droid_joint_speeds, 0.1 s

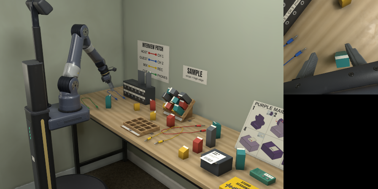R joints -25 30 104 -32 37 83, 475 115 154, 33 -21 -92, -54 -84 -1, 68. Torso joints 533. Base. Camera -781 -1901 884, 58 75 -31, 79 -61 -1

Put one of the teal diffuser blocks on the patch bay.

[-0.21, 0.00, 0.28, -0.29, -0.04, 0.75, 0.39, 0.000, 0.000, 0.000, 0.00]
